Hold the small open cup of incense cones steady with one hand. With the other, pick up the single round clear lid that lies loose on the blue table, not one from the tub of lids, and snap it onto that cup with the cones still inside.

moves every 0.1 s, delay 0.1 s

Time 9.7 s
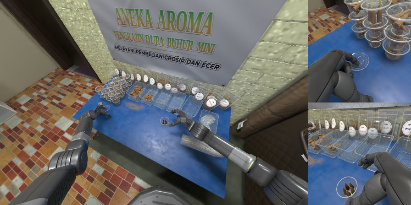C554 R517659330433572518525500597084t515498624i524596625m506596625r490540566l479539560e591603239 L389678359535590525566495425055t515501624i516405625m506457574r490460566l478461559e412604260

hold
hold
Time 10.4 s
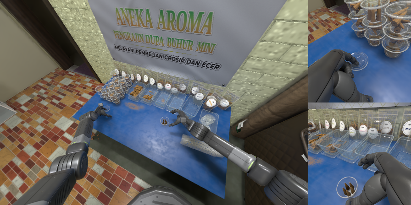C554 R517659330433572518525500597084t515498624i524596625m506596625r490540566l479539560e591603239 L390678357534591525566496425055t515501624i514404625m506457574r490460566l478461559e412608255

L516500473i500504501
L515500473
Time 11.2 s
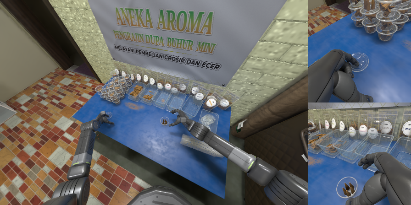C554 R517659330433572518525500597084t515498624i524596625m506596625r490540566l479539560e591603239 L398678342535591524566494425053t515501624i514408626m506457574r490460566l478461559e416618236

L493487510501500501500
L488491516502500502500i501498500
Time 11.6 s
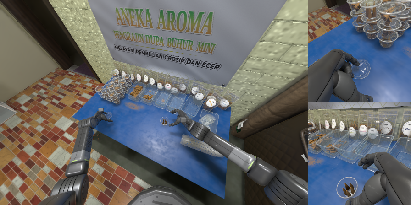C554 R517659330433572518525500597084t515498624i524596625m506596625r490540566l479539560e591603239 L396673346534591525566496425054t515501624i515407626m506457574r490460566l478461559e414616239

L485498518
L492498510501500501500
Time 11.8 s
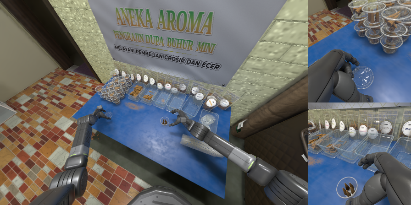C554 R517659330433572518525500597084t515498624i524596625m506596625r490540566l479539560e591603239 L391673351533591526566498425054t515501624i515406626m506457574r490460566l478461559e412613245

hold
L500499500
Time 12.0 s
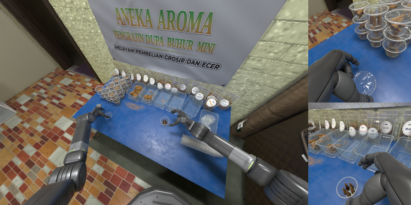C554 R517659330433572518525500597084t515498624i524596625m506596625r490540566l479539560e591603239 L389673354532591527566499425054t515501624i515406626m506457574r490460566l478461559e412611248

hold
hold
R494511500t500503500i500496500m500497500e487507500 L501502498t500497500i500501500
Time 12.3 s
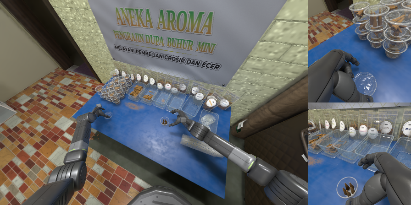C554 R517659330433572518525500597084t515498624i524596625m506596625r490540566l479539560e591603239 L389673354532591527566499425054t515501624i515406626m506457574r490460566l478461559e412611249

R488523502t500505501i500497501e475515500 L501506497501500501500t500496500i500503500
R484530502499500500500t501520501i500490501m500490500r500501498l500500498e468518500 L501509496
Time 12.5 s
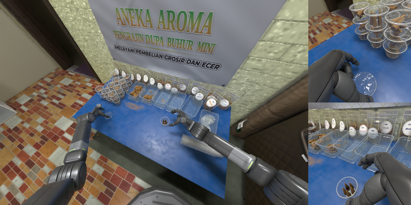C554 R517661331433572518525499597082t515498624i524595625m506596625r490540566l479539560e590604239 L389674354532591527566499425054t515500625i515406626m506457574r490460566l478461559e412611249

R485529503t500501500i500499500m500499500r500501500l501500500e469515501 L500509497t499500500i500499500
R486525502500500500500t500513500i500493500m500494500r500500499l500500499e471511502 L500507499501500500500t500490500i500508500m500500499r500500499l501500499
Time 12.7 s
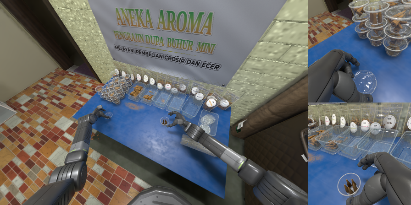C554 R513667331433572517525500597073t515504625i524592626m506592625r490540566l479539559e583608238 L389676353531591528566500425050t515497625i516408626m506457574r490460566l478461559e412612248

R489520502t499492499i500503499m500502500r500500501l500500501e475508502 L500506499t500499500i499500500m500500501r500500501l501500500
R493514501e480506501 L500505500t501493500i500505500m500500499r500499500
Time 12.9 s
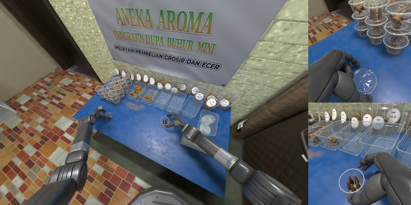C554 R510673332433572517525501597067t515508625i524590626m506590625r490541565l479539559e578610239 L389678353531591528566500425048t515496625i515409626m506457574r490460566l478461559e412611249

R495509501r500500501e486504501 L501504500t500504500i500497500m500500501r500500501l500500501
R498504500
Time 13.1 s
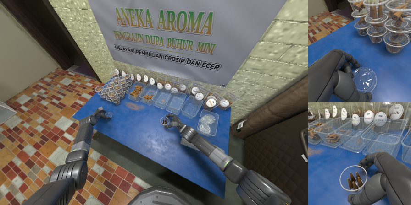C554 R508676332433572517525501597069t515506625i524590625m506590625r490540566l478539559e574612239 L389680353532591528566500425044t515493625i515411626m506457574r490460566l479461559e412611250

L501501498t499505500
L501501498i500500499
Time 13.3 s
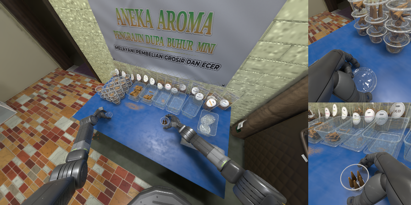C554 R508678332433572517525500597074t515503625i524592625m506591625r490540566l478539560e572612239 L389680354532590529566501425045t516494625i515410626m506457574r490460566l479461560e412611250

Lt498504499i500500499
hold
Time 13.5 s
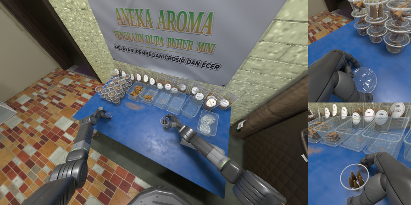C554 R508678332433572517525500597074t515502625i524592625m506591625r490540566l478539560e572612239 L389680354532590528566500425047t517496625i515410626m506457575r490460566l479461560e412611250

R500498500t500504500i500493500m500494500 L501500498t498497500i499503500
R500498501t500510500i500488500m500489500 L501498498t499494500i500506500
Rt500511500i500487500m500488500 Li500506500
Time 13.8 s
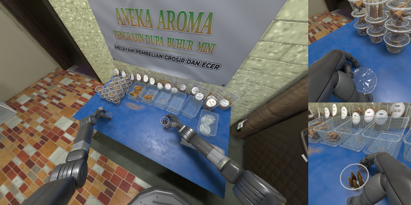C554 R508678332433572517525500597072t515503625i524590625m506590625r490540566l478539560e572612239 L389680354532590528566500425048t516496624i515410625m506457575r490460566l479461560e412611250

Rt500510500i500488500m500488500 L501498499t499495500i500506500
Rt500510500i500495500m500495500 Lt499495500i500506500
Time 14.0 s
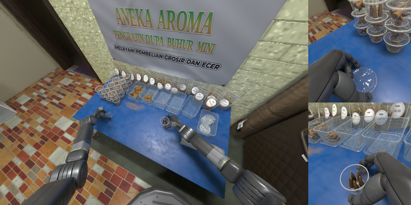C554 R508678332433572517525500597056t515510625i524581625m506582625r490540566l478539560e572612239 L389680353532591528566500425042t516493624i515415625m506457575r490460566l479461560e412611250

Rt500503500i500496500m500495500
Rt501501500i500499500m500500499r500500499 L500498499t499498500i500502500
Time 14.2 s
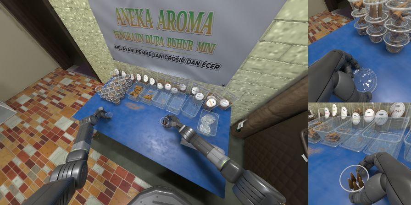C554 R508678332433572517525500597047t514514625i524577625m506576625r490540566l478539560e572612239 L389679353532591528566500425040t516492624i515417625m506457575r490460566l479461560e412611250

Rt501504499i500496499m500498499r500500497l501500498 Lt500493500i501506500m500500498r500500498l500500499
Rt501509499i499495500m500497499 Li501507500m500500497r500500497l500500497
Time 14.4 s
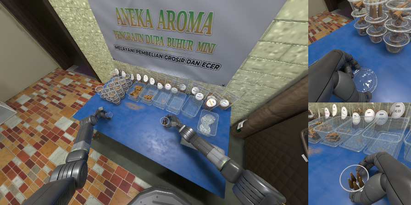C554 R508678332433572517525500597047t514514625i524577625m506575625r490540566l478539560e572612239 L389679353532591528566500425039t516492624i515418625m506457575r490460566l479461560e412611250

Ri499495499r500500497l501501497 Lt500492500i500508500m500500497
Rt501511498i499492499m500494499r500500497 Lt500492499i500508499m500500497r500500497
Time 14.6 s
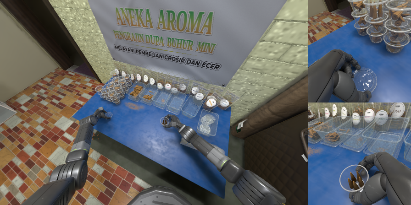C554 R508678333433572517525500597046t515515624i524576625m506575625r490540564l479539558e572612239 L389679353532591528566500425034t516488624i516421625m506456573r490460565l479461559e412611250

Ri500491499m500494499r500500497l501500498 Lt499493499i500507499m500500497r500500497l501499498
Rt501511498r500500497l500500498 Lt500492499i501508499m500500497l501499498
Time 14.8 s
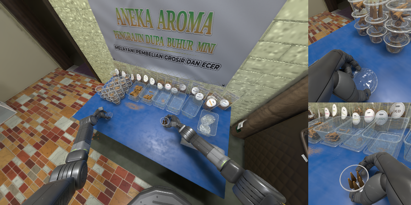C554 R508678333433572517525500597044t515515624i523576625m506574625r490540562l479540557e572612239 L389679353531591528566501425031t516486624i515423625m506456571r490460563l478461557e412611250

Rr500500497l500500498 Lt500491499i501509499m500500497r500500497l501499498
Rt501512499i499493499l500500498 Lm500500497r500500497l500500498
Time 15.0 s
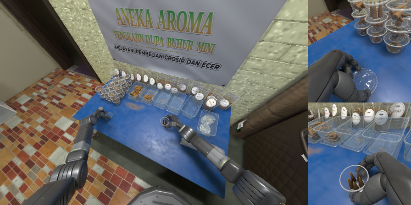C554 R508678333433572517525500597044t515515624i524575625m506573625r490540561l479540555e572612239 L389679353531591528566501425031t516486624i516423625m506456569r490460561l479460556e412611250

Rr500501497l500501498 Lm500500497l500500498
Lm500500497r500499497l500500498
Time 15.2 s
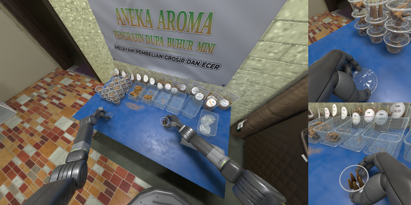C554 R508678333433572517525500597044t515515624i524575625m506573625r490540559l479540554e572612239 L389679353531591528566501425031t516486624i516423625m506456567r490460560l479460554e412611250

L502497499
Rr500501499l500501498e496502498 L506488499500501500500m500499498l500499498
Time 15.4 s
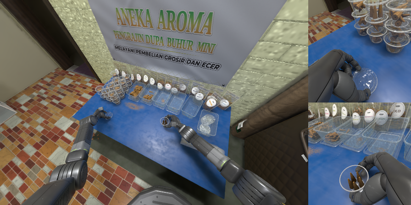C554 R508678333433572517525500597044t515515624i524575625m506573625r490541558l478541553e572612239 L389679353531591528566501425031t516486624i516423625m506456565r490460558l479460553e412611250

L511477498500502500500
R500500499 L521467496500505500500m500499498r499499499
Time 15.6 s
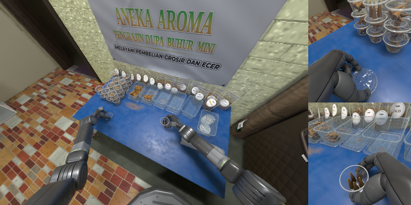C554 R508678332433572517525500597044t515515624i524575625m506573625r490541557l478541552e571612238 L390678353532591528566500425031t516486624i516423625m506456564r490459557l479459552e413612248

Rr499501499 L531464494500507500500
L542469493500509500500
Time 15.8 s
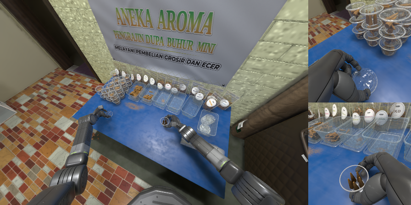C554 R508678333433572517525500597044t515515624i524575625m506573625r490542557l478542551e571613238 L394672352532591527564500423031t516486624i516423625m506455563r490459557l478459551e413614245

L547479492500510500500r500498499
L550489491500511499500
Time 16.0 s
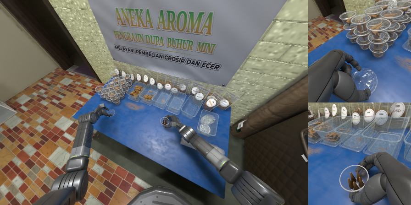C554 R508678333433572517525500597044t515515624i524575625m506573625r490542556l478542551e571613238 L402665351533591525559501419031t516486624i516423625m506455562r490458556l478459551e414616241

L551495491500511499500
L552498491500511500500
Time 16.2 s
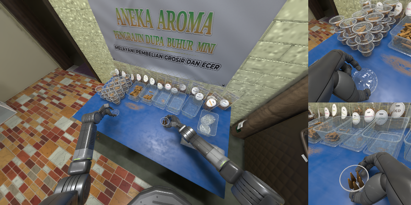C554 R508678333433572517525500597044t515515624i524575625m506573625r490542556l478542551e571613238 L412663349536591523553501415031t516486624i516423625m506455562r490457556l478459551e417618239

L552498492500511500500
L552499491500511500500
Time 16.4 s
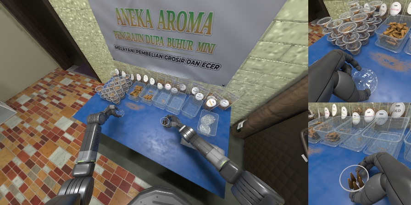C554 R508678333433572517525500597044t515515624i524575625m506573625r490542556l478542551e571613238 L423662347537591520546501411031t516486624i516423625m506455562r490457556l478459551e420619237

L550499491500511499500
L551498491500511499500
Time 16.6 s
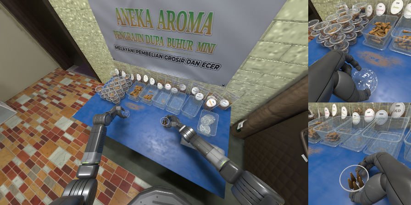C554 R508678333433572517525500597044t515515624i524575625m506573625r490542556l478542551e571613238 L434662345538591517539500408031t516486624i516423625m506455562r490457556l478459551e423620236

L551498492500511500500e505501502
L551499491500511500500e504500503
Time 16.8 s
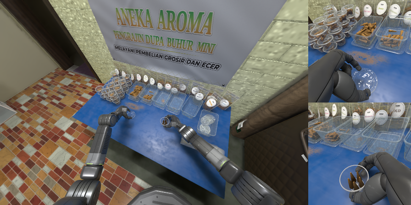C554 R508678333433572517525500597044t515515624i524575625m506573625r490542556l478542551e571613238 L445662343540591513531500405031t516486624i516423625m506455562r490457556l478459551e426621235

L551499491500511500500e502498506
L552498491500511499500e504498508
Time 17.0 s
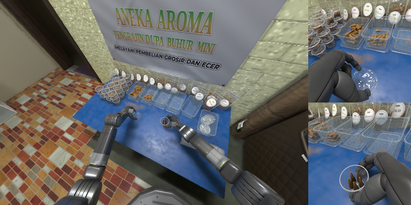C554 R508678333433572517525500597044t515515624i524575625m506573625r490542556l478542551e571613238 L455662342541591510524500403031t516486624i516423625m506455562r490457556l478459551e426621235

L551498492500511500500e501497512
L552499491500511500500e504497513
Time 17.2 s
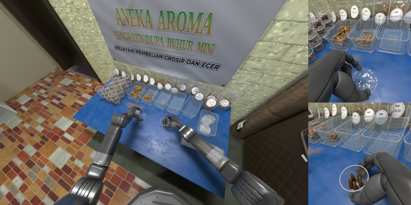C554 R508678333433572517525500597044t515515624i524575625m506573625r490542556l478542551e570613239 L466662340541591507516500401031t516486624i516423625m506455562r490457556l478459551e427621237

L551498491500511500500e504495515
L551498491500511499500e506494518
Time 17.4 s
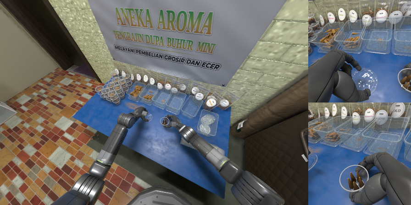C554 R508678333433572517525500597044t515515624i524575625m506573625r490542556l478542551e570613238 L477662338542591504508500400031t516486624i516423625m506455562r490457556l478459551e427620239

L549499492500511499500e505493521
L544502492500510500500e506493520
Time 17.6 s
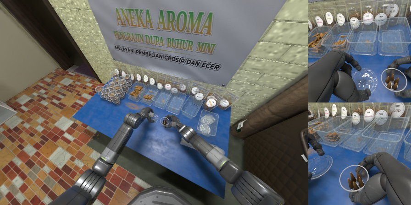C554 R508678333433572517525500597044t515515624i524575625m506573625r490542556l478542551e570613238 L488662336542591500500500400031t516486624i516423625m506455562r490457556l478459551e428619242

L536504493500508500500e506493519
L526505495500505500500e506494513
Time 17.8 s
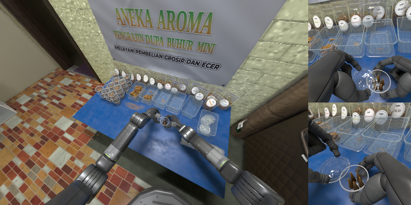C554 R508678333433572517525500597044t515515624i524575625m506573625r490542556l478542551e570613238 L497663334542591497493500400031t516486624i516423625m506455562r490457556l478459551e429618246

L514505497500503500500e506497507
L507503498
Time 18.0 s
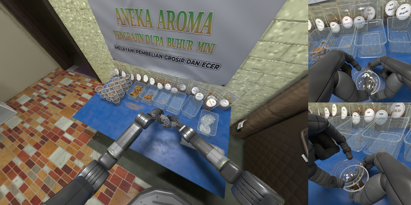C554 R508678333433572517525500597044t515515624i524575625m506573625r490542556l478542551e570613238 L503664333541591495489500401031t516486624i516423625m506455562r490457556l478459551e431616249

L502501499500501499500
hold
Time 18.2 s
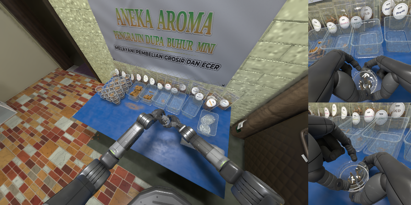C554 R508678333433572517525500597044t515515624i524575625m506573625r490542556l478542551e570613238 L505665333541591495487500401031t516486624i516423625m506455562r490457556l478459551e432616250

hold
hold
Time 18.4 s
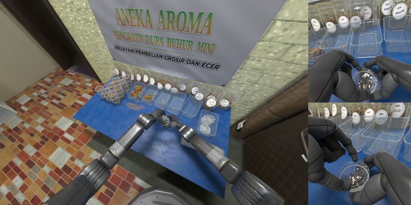C554 R508678333433572517525500597044t515515624i524575625m506573625r490542556l478542551e570613238 L505666333542591494487500401031t516486624i516423625m506455562r490457556l478459551e432616250

hold
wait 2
L500499500
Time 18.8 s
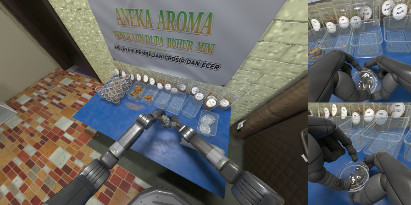C554 R508678333433572517525500597044t515515624i524575625m506573625r490542556l478542551e570613238 L505665333542591494487500401031t516486624i516423625m506455562r490457556l478459551e431616250

hold
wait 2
L500502500
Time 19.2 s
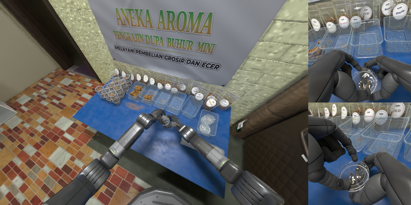C554 R508678333433572517525500597044t515515624i524575625m506573625r490542556l478542551e570613238 L505666333542591494487500401031t516486624i516423625m506455562r490457556l478459551e432616250

L500505500
L500505500
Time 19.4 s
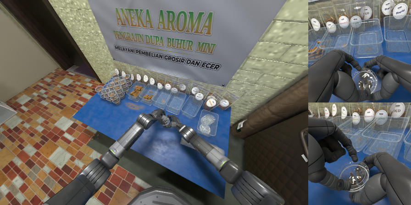C554 R508678333433572517525500597044t515515624i524575625m506573625r490542556l478542551e570613238 L505666333542591494487500401031t516486624i516423625m506455562r490457556l478459551e432616250

L500504500
L500503500
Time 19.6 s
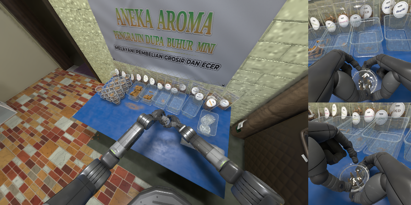C554 R508678333433572517525500597044t515515624i524575625m506573625r490542556l478542551e570613238 L505668333542591494487500401031t516486624i516423625m506455562r490457556l478459551e432616250

L500502500
L500501499
